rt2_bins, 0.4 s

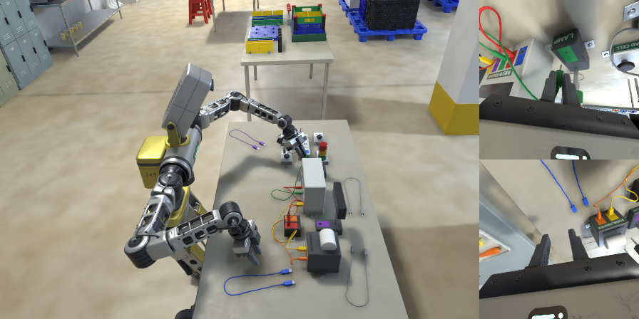R 374 -442 238, 33 0 -94, 16 99 5, 34. L 583 262 113, 48 -40 -78, 65 76 2, 13. Base. Camera 442 -1187 1208, -10 79 -60, 99 8 -7

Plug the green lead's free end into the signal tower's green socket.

0 128 128 128 128 128 128 176 135 129 111 115 118 129 255 128 128 128
